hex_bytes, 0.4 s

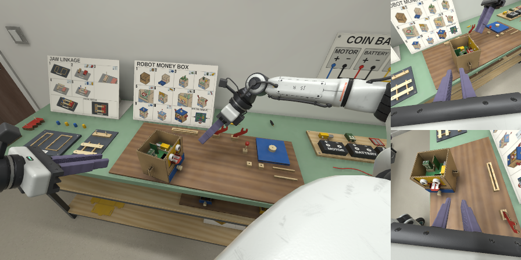R 34 436 473, -59 81 -2, 40 31 86, 28. L -264 374 312, 47 60 65, 82 -2 -57, 20. Base. Head -39 40. Camera 558, 0 64 77, 100 0 0

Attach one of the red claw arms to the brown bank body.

81EA2E6DA6905186DFC7354A8095276F5A228DFD7D800800800800800
